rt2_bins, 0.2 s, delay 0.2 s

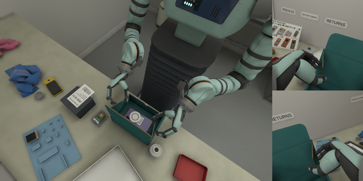R 465 -78 170, 52 67 -53, 77 -63 -4, 31, tips 13 18 104, 17 64 105, 1 59 105. L 465 77 169, 51 -69 -51, -79 -61 5, 32, tips 13 -18 104, 17 -64 105, 2 -60 105. Base. Camera 611 58 638, -42 -22 -88, -55 83 6

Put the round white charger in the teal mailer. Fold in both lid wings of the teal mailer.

0 130 118 128 130 126 139 95 128 124 128 128 133 129 128 133 128 130 138 128 126 128 114 96 127 131 128 128 123 128 128 124 127 128 128 128
